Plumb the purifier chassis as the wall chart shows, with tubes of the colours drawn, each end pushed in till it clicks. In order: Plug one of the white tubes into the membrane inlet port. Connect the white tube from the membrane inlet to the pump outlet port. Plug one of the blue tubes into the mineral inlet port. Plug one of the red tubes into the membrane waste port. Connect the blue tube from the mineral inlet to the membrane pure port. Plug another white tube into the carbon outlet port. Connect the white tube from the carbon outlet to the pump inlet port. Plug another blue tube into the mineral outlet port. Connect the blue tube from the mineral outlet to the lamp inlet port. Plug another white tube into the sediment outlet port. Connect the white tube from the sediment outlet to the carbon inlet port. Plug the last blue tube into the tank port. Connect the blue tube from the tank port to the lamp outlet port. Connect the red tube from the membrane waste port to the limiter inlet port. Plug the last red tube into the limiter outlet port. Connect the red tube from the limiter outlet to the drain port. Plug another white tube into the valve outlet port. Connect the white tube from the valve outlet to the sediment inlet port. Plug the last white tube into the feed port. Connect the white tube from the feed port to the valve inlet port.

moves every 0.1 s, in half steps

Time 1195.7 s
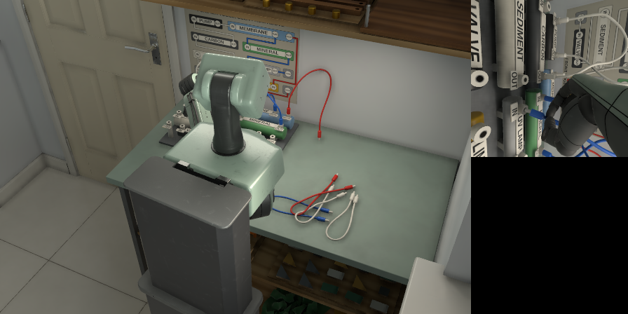C540 R491781644571569488502515599000t521545630i525562631m508555575r486552568e473762542

hold
hold
R494500498506504489500
R487500494510506478500
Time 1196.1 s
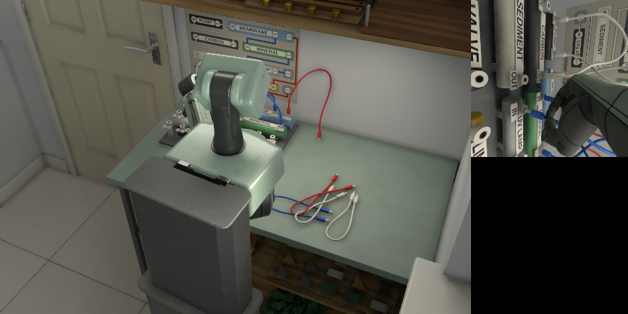C540 R491781644573567488503514599000t521545630i525562631m508555575r487552568e472763542

R484500492511506474500
R486500493512506472500
R486502493512506472500
R486502493512506472500
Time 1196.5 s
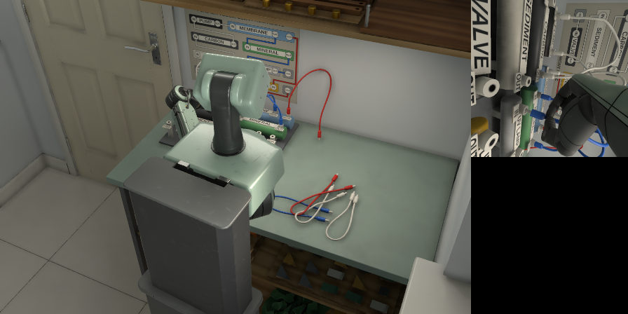C540 R488780642584553490510503599000t521545630i525562631m508555575r486552568e466765539

R485504495512506472500
R486504493510504476500
R491504495507502492500
R499504497502500505500
